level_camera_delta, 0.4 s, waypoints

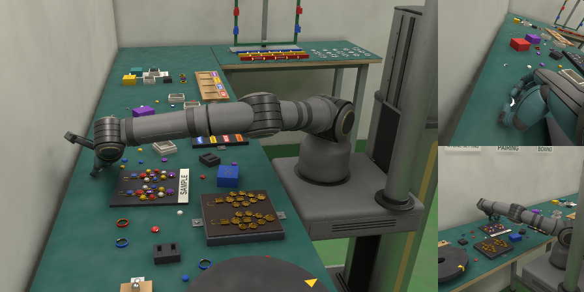R -306 506 876, -48 87 10, 21 0 98, 8, tips 15 24 91, 15 53 92, 6 37 58. Base. Camera 504, 0 45 90, 100 0 0

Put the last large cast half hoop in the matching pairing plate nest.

R494481508500496500492t500502499i500497499m500500499 B500500500
